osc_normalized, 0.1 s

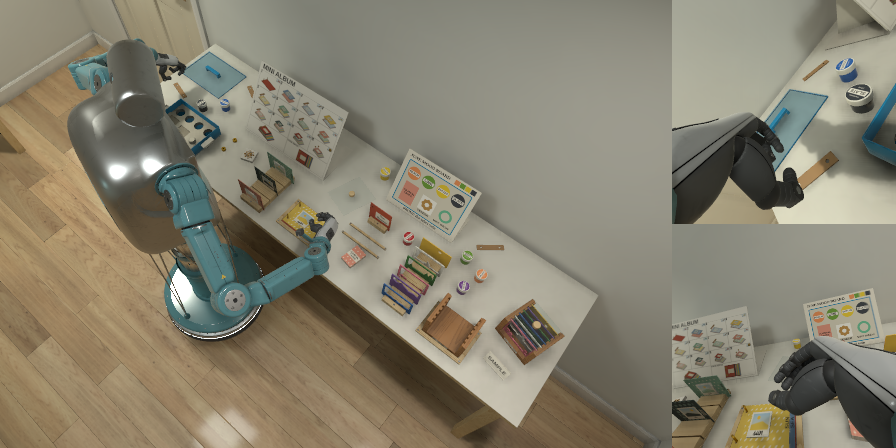R 380 -331 987, 0 82 -58, 100 0 0, 12, tips 15 33 124, 21 60 125, 4 60 125. L 300 642 875, 0 0 -100, -100 2 0, 16, tips 17 -25 107, 17 -69 108, 6 -44 74. Base. Camera -47 -1042 2438, 28 40 -87, 82 -57 1

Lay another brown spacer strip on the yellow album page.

[0.000, 0.000, 0.000, 0.000, 0.000, 0.000, 0.75, 0.000, 0.000, 0.000, 0.000, 0.000, 0.000, 0.000, 0.000, 0.000, -0.001, 0.000, -0.019, 0.000, 0.000, 0.000, 0.66, 0.000, 0.000, 0.000, 0.000, 0.000, 0.000, 0.000, 0.000, 0.000, 0.000, 0.000, 0.000]
